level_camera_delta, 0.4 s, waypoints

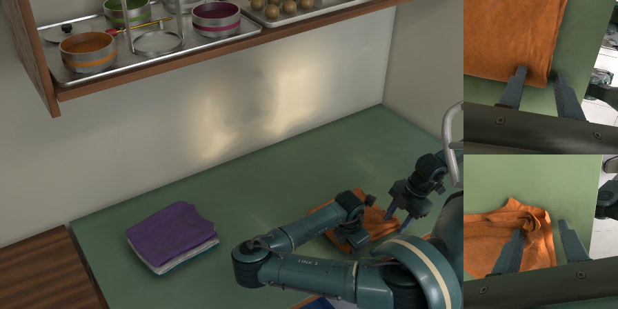R 426 1052 1071, -30 95 1, 51 17 -84, 45. L 283 1052 987, 15 95 26, 50 16 -85, 37. Base. Camera 1075, -2 59 80, 100 4 0

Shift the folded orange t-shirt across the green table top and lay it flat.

R498504500 L501504501500500500501 B500500500
